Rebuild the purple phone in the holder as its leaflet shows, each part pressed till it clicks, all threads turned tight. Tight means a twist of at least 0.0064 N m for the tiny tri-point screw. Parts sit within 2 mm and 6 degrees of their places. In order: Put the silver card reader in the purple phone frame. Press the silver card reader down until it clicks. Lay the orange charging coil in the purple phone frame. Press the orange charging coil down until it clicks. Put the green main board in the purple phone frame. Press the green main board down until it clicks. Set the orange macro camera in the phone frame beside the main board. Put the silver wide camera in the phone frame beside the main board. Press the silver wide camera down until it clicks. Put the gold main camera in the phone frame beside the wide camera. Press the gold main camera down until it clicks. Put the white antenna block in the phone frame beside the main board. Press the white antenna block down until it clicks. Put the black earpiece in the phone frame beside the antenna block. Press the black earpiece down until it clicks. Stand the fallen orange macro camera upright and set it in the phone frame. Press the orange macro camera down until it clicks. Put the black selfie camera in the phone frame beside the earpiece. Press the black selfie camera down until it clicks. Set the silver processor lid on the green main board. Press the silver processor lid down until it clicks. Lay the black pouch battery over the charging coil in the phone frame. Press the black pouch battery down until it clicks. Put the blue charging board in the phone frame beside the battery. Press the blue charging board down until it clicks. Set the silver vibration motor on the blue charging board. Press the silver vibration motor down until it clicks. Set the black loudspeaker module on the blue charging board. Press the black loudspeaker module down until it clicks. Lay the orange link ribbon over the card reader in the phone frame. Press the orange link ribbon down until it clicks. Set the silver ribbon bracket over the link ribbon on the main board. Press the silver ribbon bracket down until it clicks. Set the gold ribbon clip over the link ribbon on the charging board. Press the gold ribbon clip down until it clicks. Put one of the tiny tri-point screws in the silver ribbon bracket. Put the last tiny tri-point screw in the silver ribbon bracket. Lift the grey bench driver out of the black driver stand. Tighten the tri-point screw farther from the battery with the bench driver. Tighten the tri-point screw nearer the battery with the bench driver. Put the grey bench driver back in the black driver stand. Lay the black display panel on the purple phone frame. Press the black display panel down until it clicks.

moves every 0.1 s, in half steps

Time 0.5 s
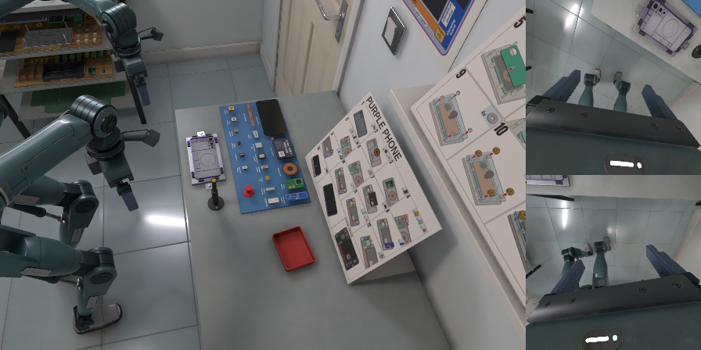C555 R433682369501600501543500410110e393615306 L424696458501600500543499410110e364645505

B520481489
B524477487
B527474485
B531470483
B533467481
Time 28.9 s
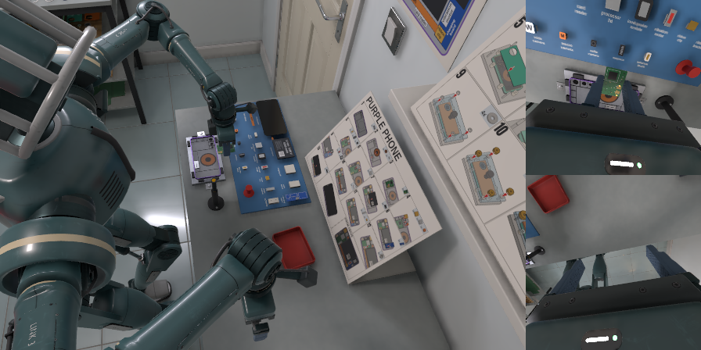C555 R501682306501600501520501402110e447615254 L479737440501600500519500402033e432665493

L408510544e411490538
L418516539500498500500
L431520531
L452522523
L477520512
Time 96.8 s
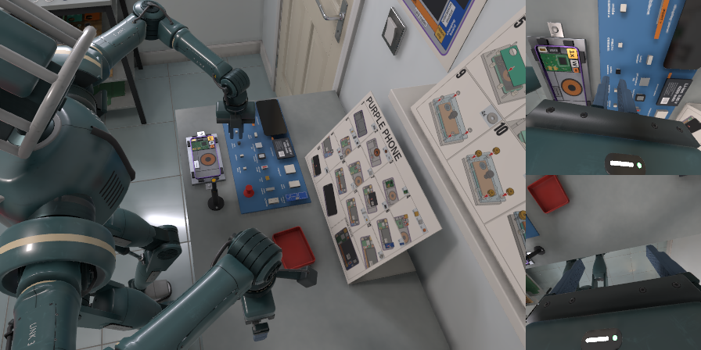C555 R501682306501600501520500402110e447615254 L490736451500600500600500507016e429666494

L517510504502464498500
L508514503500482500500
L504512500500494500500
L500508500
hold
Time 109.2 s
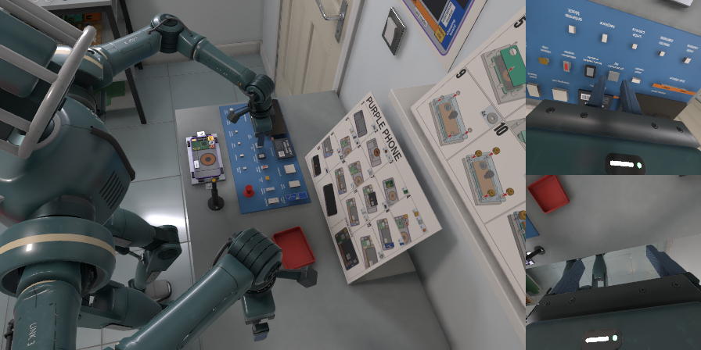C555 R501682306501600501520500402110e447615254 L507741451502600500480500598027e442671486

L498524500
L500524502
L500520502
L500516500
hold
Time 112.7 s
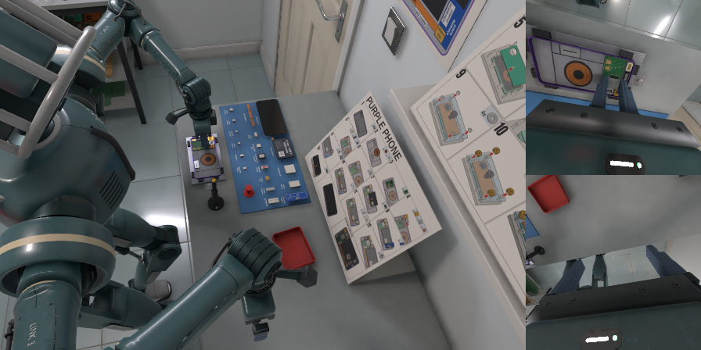C555 R501682306501600501520500402110e447615254 L464744452501600500481500598019e410668500

L500508500
L500506500
hold
L500502500500500500505
hold
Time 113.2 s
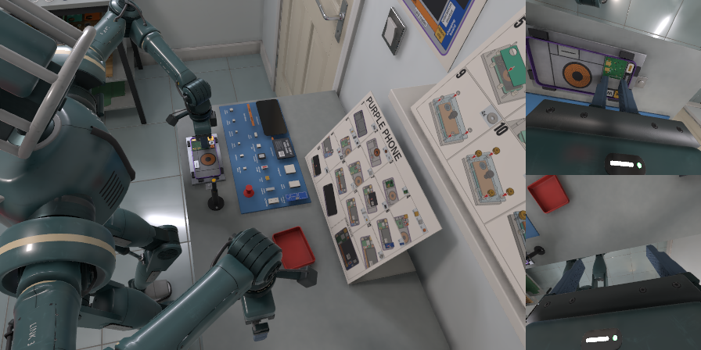C555 R501682306501600501520500402110e447615254 L464745451501600500481500598024e411668500

hold
hold
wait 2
L500496502
L500492502
L500492500
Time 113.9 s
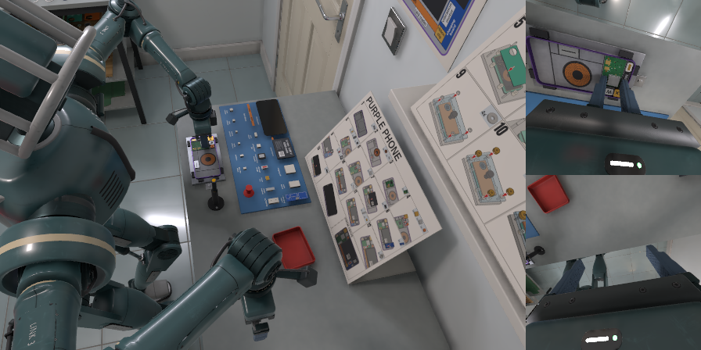C555 R501682306501600501520500402110e447615254 L464744452501600500481500598024e410668500

hold
hold
L500500500500500500476
hold
hold
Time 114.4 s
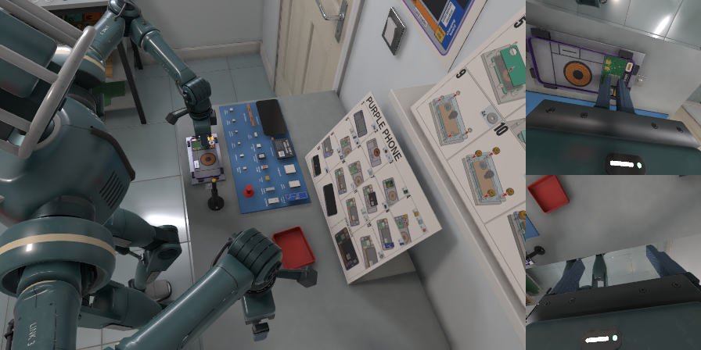C555 R501682306501600501520500402110e447615254 L464744452501600500481500598011e410668500

hold
hold
hold
L500502500
L500504500
L500508500
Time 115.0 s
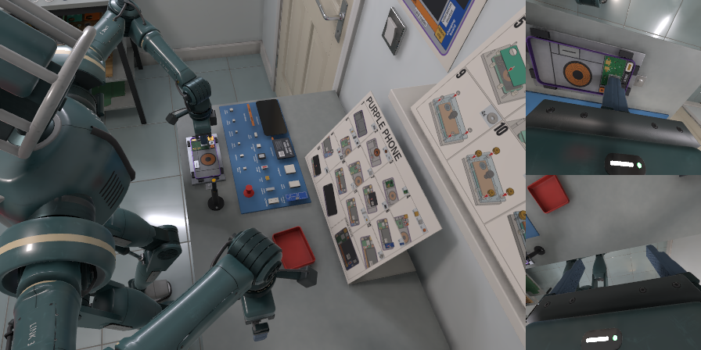C555 R501682306501600501520500402110e447615254 L464745452501600500481500598000e410668500

L500512500
L500516500
L500522500
L498530500
L498532500
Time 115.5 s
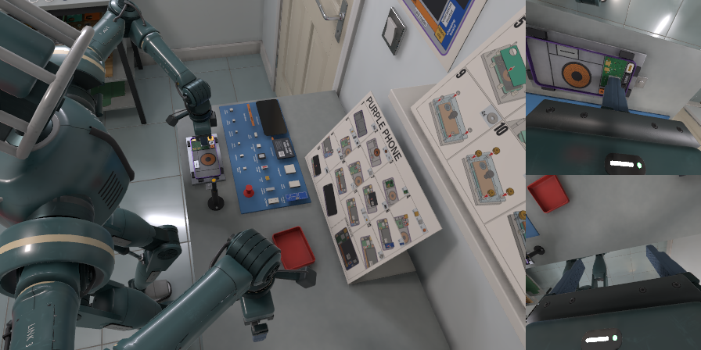C555 R500682306501600501520501402110e447615254 L464746452502600501481500598000e411669500

L498530500498500502500
hold
hold
L498520500
L500508500498500500510
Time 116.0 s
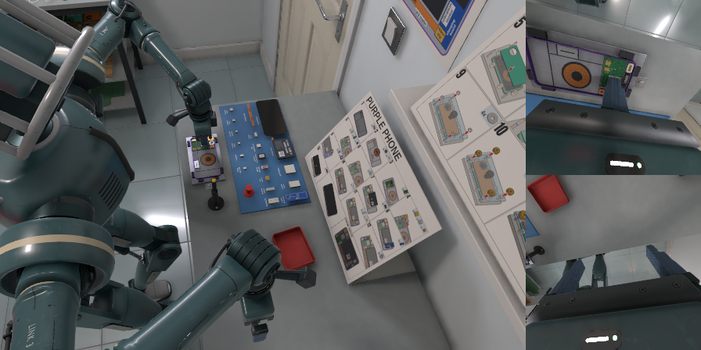C555 R500682306501600501520501402110e447615254 L464746452501600500481500598000e411669500

L508486499498500500507
L522464498500500500518
L548454497e536484494
L570460497500500500526
L584476495
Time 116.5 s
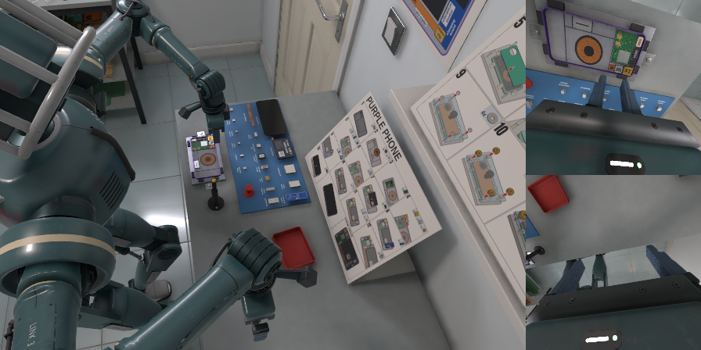C555 R501682306501600501520500402110e447615254 L476737451501600500481500598031e417666499

L592488494500500500524
L594496494
L594500494502500498524
L592502496
L594500496500500498522
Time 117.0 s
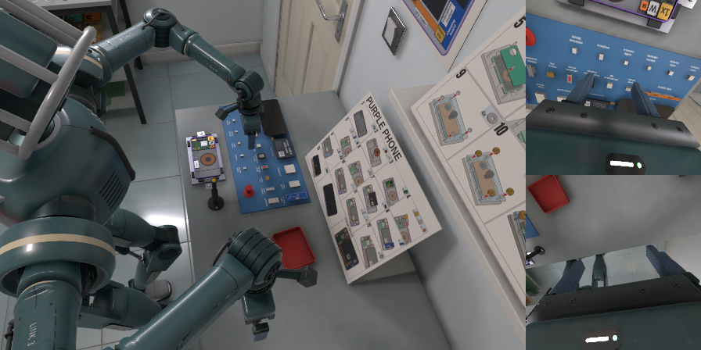C555 R501682306501600501520500402110e447615254 L502736449501600500481500598072e437669490

L594500494
L592500494502500498509
L586502497e559500448
L574506498e549498451
L550510499
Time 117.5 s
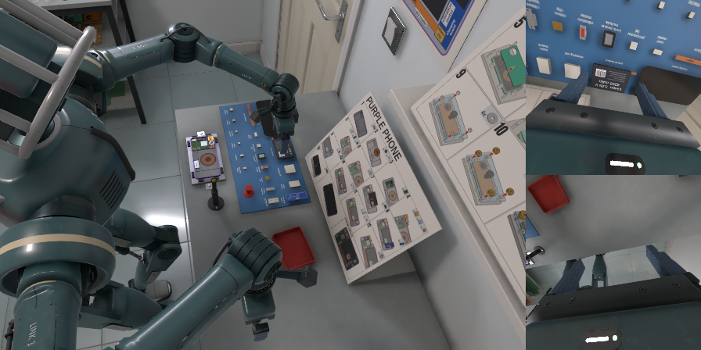C555 R501682306501600501520500402110e447615254 L524737448501600500481500598085e454670476

L528512499
L512512501
L504510500
hold
hold
hold
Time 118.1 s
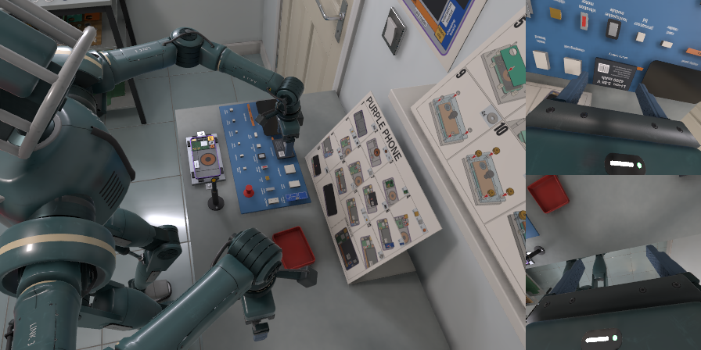C555 R501682306501600501520500402110e447615254 L527739447502600501481500598085e456671472

hold
hold
L500510500
L500518500
L498524500500500502500
L500524500
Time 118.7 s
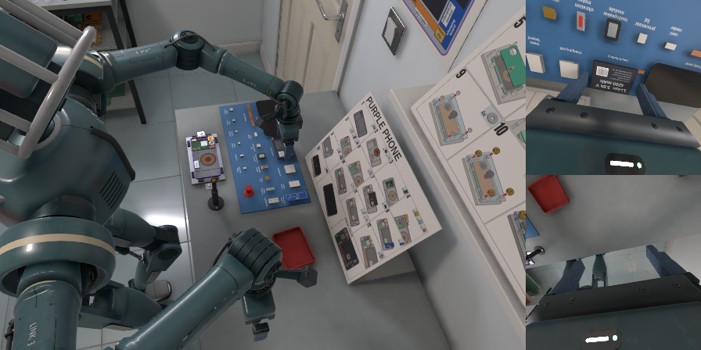C555 R501682306501600501520500402110e447615254 L527743448501600501481500598085e456672472

L502520500
L500514500
L500508500
hold
L500500500
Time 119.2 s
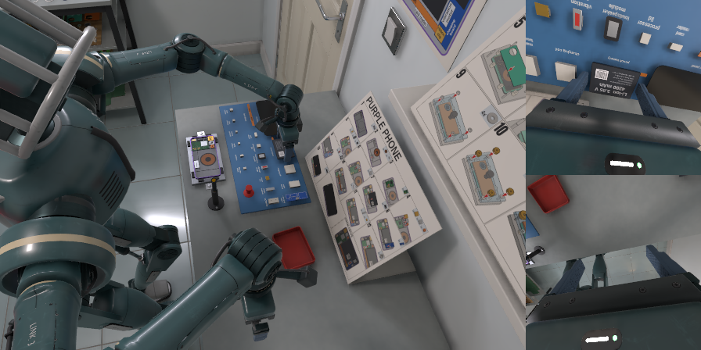C555 R501682306501600501520500402110e447615254 L527746447501600501481500598085e457674471

L500498500500498500490
hold
L500500500
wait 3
L500490500
L498480500
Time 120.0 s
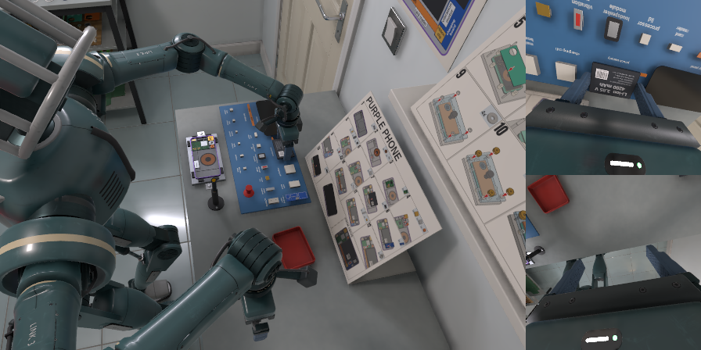C555 R501682306501600501520500402110e447615254 L527745448501600501480500598077e457674471

L486468497
L465464494
L440470488
L418482483
L401492480
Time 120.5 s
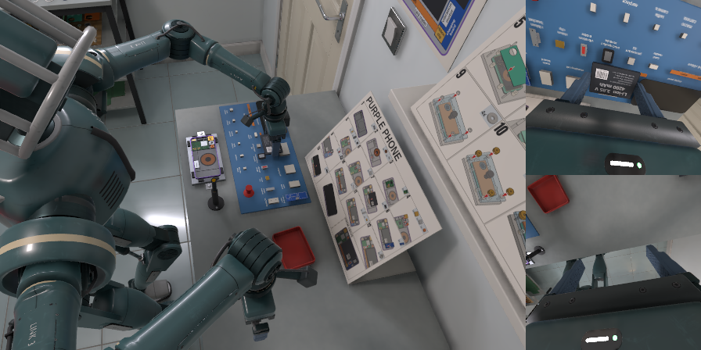C555 R501682306501600501520500402110e447615254 L514737445501600501480499598077e449670481

L397498481498500500500
L395500479
L395502479
L397504479
L399506478e452496525
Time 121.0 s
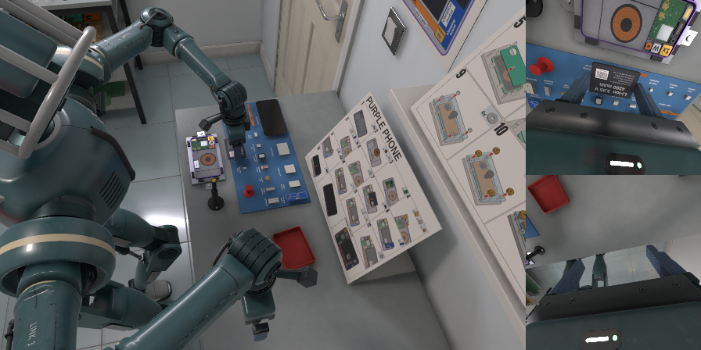C555 R501682306501600501520500402110e447615254 L486737440502600500480500598077e433669492

L408514482e458498521
L422520484498500502500
L447522490
L475520495
L490516497
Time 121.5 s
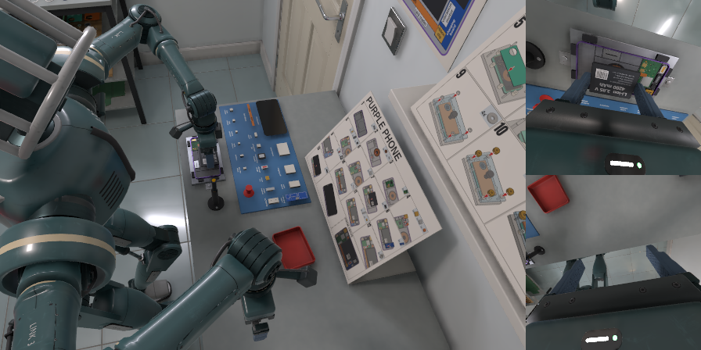C555 R500682306501600501520500402110e447615254 L468742436501600500480501598077e425670496

L498510498
L500504500
hold
hold
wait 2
L500506500
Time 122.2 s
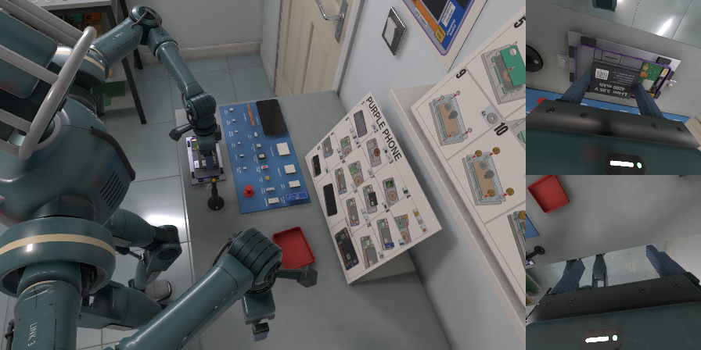C555 R501682306501600501520500402110e447615254 L468744436501600500480501598077e425671496

L498510502
L498510502
L500506500
hold
L500502500502500500505
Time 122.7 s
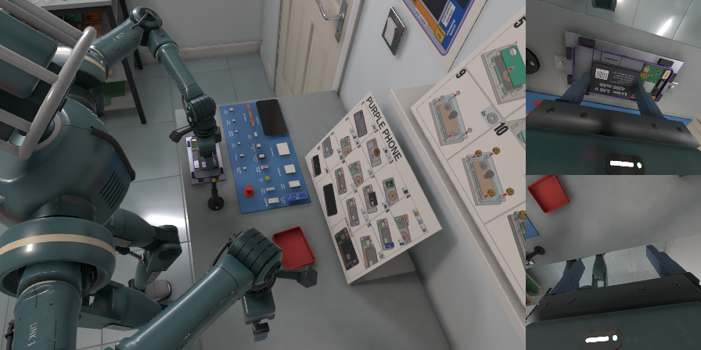C555 R501682306501600501520500402110e447615254 L468745436501600500480500598079e425672496

hold
hold
hold
L500494500
L500490500
hold
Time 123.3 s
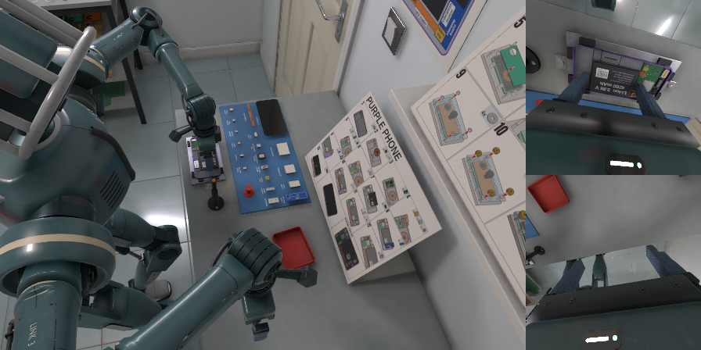C555 R501682306501600501520500402110e447615254 L468744436501600500480500598082e425672496

L500498500500502500500
L500500500500502500484
hold
hold
hold
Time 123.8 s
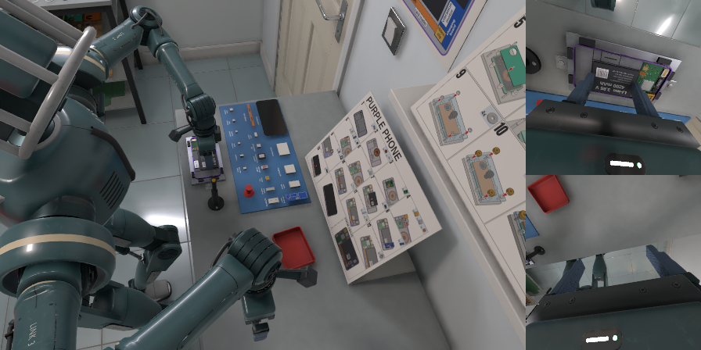C555 R501682306501600501520500402110e447615254 L468744436501600500481500598066e425671496

L500502500500500500485
hold
hold
hold
L500500500500500500484
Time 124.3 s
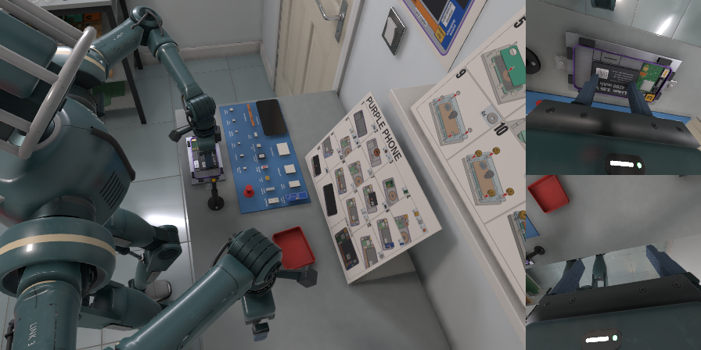C555 R501682306501600501520500402110e447615254 L468745436501600500481500598047e425672496

hold
hold
hold
L500500500500500500485
hold
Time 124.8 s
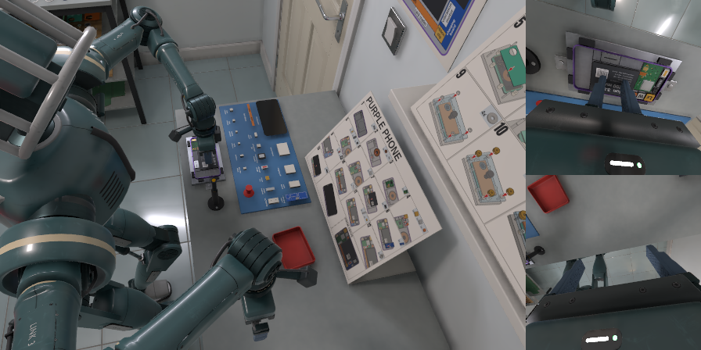C555 R501682306501600501520500402110e447615254 L468745436501600500481500598022e425672496

hold
hold
L500502500
L500508500
L500516500
L500524500
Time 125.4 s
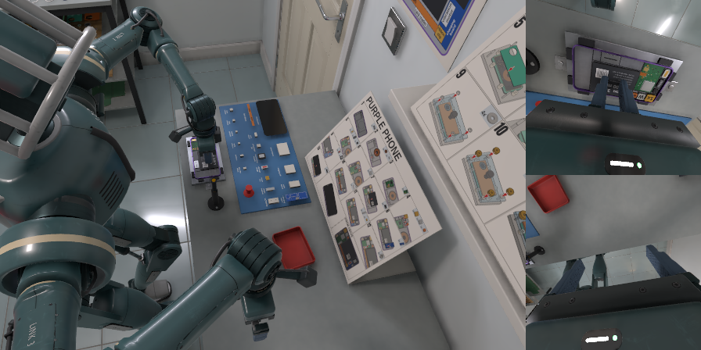C555 R500682306501600501520500402110e447615254 L468745436501600500481500598020e425672496

L500532502
hold
L498534502
hold
hold
L498522502
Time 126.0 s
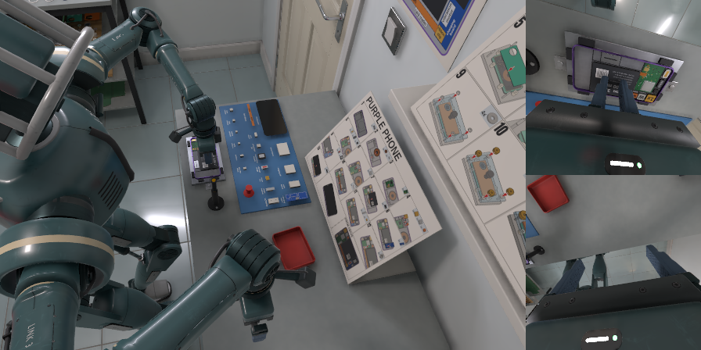C555 R500682306501600501520501402110e447615254 L468745436501600500481500598020e425672495

L500508500500498500500
L510486497500492500500
L525464489500484500500
L550454475500468500500e548482481
L572464462500452500497e569492467
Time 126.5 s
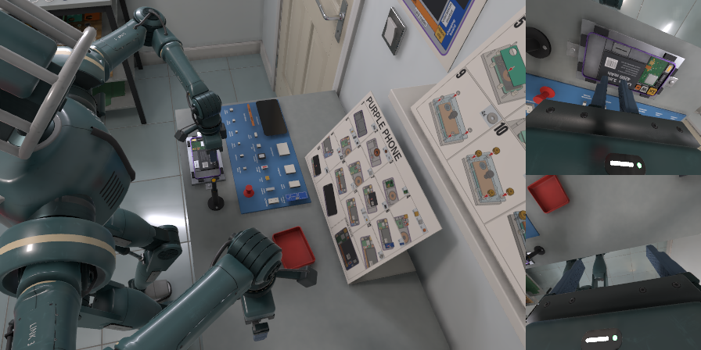C555 R500682306501600501520500402110e447615254 L473739434501600500468500595020e430670494

L590478456500440500500e580504453
L596492454500436500500
L599498451500434498500
L599500449500432498500
L597500451500434498500
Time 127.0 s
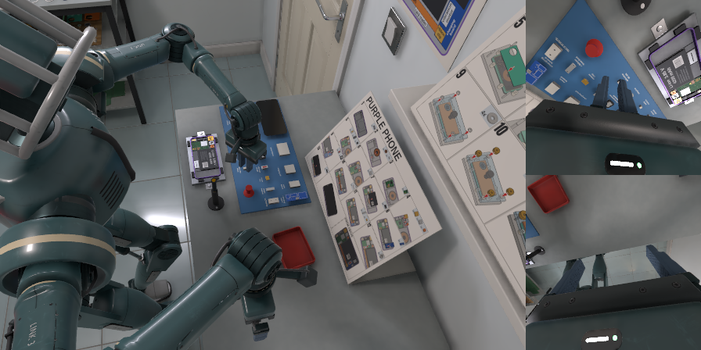C555 R501682306501600501520500402110e447615254 L500736420500600500419500559017e451673478

L599500451500434498500
L601502451502434498500
L597502451502434498500
L594502454500438498500
L584504461500444498500
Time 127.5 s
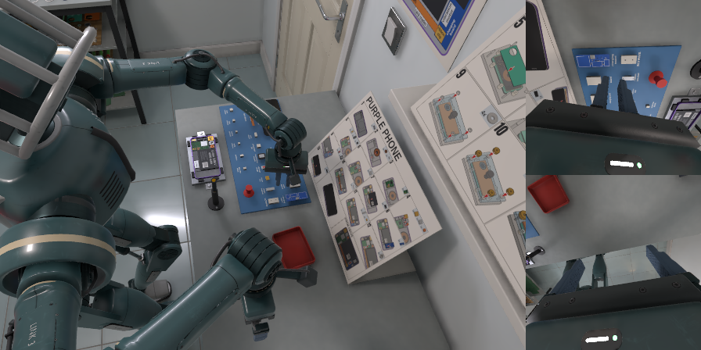C555 R501682306501600500520500402110e447615254 L526736407500600500400500501017e467675453

L560508474500460496500
L533514486502478496500
L514514497
L504510500
L502506502500500500500
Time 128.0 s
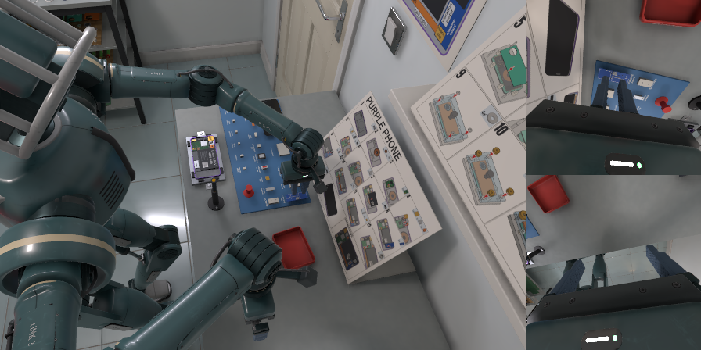C555 R501682306501600501520500402110e447615254 L535739402501600501402501480017e470675441

hold
L500500500
hold
hold
L498508500
L496518498
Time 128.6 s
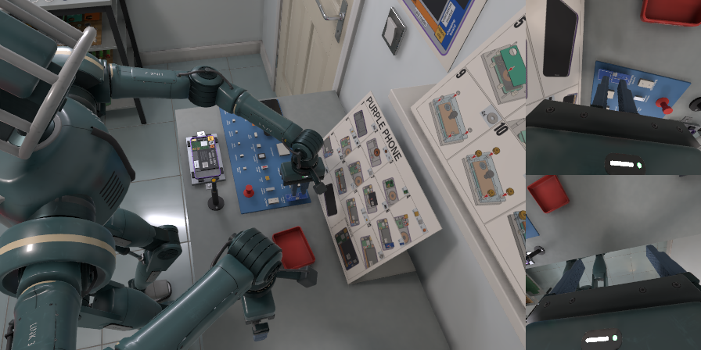C555 R501682306501600501520500402110e447615254 L534740402501600501402501480017e470676441

L498524498
L500524498
L498520500
L500514500
L500508500
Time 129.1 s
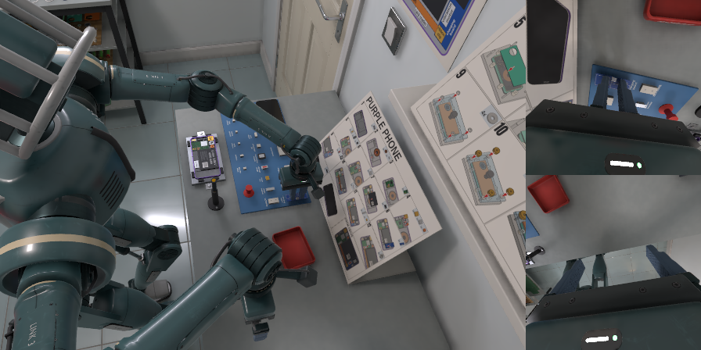C555 R501682306501600501520500402110e447615254 L534746402501600501402501480017e470679440

hold
hold
L500500500500500502490
hold
hold
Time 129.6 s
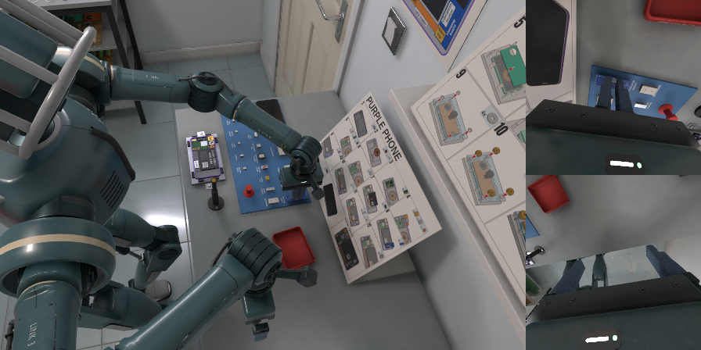C555 R501682306501600501520500402110e447615254 L534746402500600501402500480008e470679439

hold
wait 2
L500494500
L498486502
L488474505
L473468507
